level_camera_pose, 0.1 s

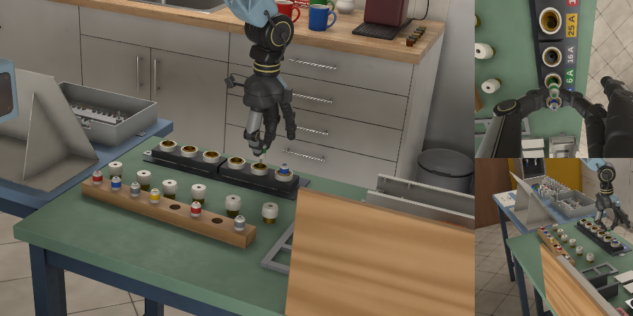R 94 638 1442, 2 100 3, 50 -4 87, 17, tips 0 -21 176, 30 95 176, 0 19 178, -30 94 176. Camera 742, 2 43 90, 100 -5 0
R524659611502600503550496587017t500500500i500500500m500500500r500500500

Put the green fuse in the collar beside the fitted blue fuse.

R523663611502600504550496587003t500506498m500491497
